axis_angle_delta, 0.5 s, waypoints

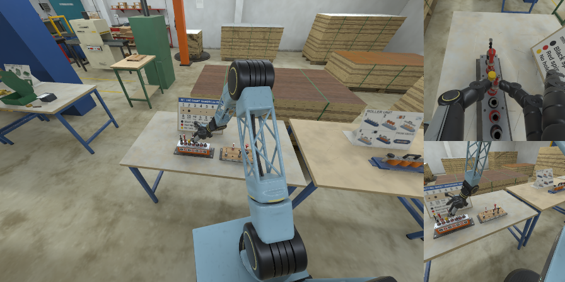R 808 172 164, 36 62 -70, 89 -46 5, 12, tips 0 -18 175, 30 107 171, 0 17 177, -30 98 175. Camera 20 188 908, 69 -14 -71, -20 -98 0

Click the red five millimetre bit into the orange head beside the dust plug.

position: 0.1 0.1 -1.1; rotation: -0.05 -0.02 -1.00 0.5; gripper: 0.0; thumb: 0.0 2.2 -1.1; index: 0.0 0.2 -0.1; middle: 0.0 -3.4 -1.8; ring: 0.0 0.0 0.0
